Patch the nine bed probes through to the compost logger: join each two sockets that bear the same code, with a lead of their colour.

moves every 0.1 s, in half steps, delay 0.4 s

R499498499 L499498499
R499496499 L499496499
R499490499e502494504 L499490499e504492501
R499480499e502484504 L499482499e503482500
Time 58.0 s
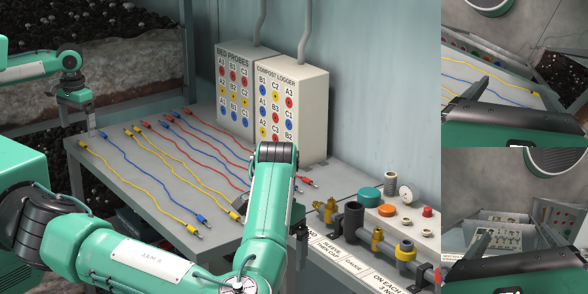C524 R524702566500600501425500566110e505667477 L391701733499600500424500565110e302659710

R497472500e502474504 L499472499e503472500
R496466499e502468504 L497464497e503466500
R497456497e502460504 L499456499e503458500
R499448499e502456504 L497450500e504454501
R499442499e503454505 L497442500e504452501
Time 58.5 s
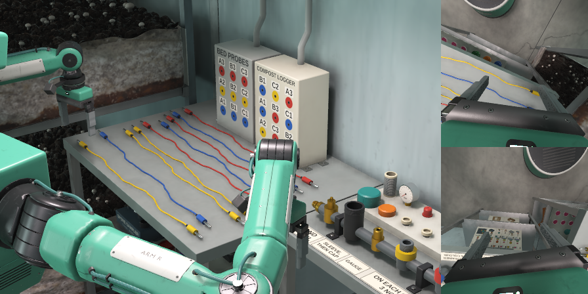C524 R524699566500600500425500566110e505664477 L392699733499600500424500565110e302656710

R499444499e503456505 L499442499e504452501
R499446499e503454505 L499446499e504452501
R499448499e503454505 L499448499e504452501
R497450500e502454504 L499452499e503454500
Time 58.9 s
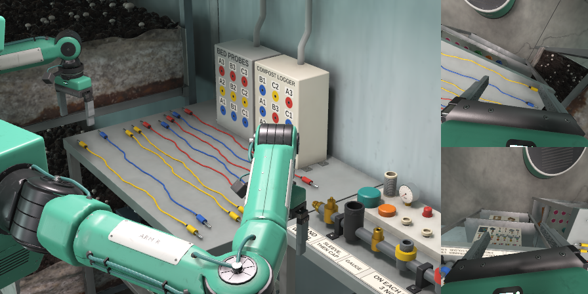C524 R524690566500600500425500566110e505654477 L391689733499600500424500565110e302647710

R497452500e502456504 L499454499e503454500
R499452499e502456504 L499454499e503454500
R499452499e502456504 L499452499e503454500
R499452499e502456504 L497450497e503454500
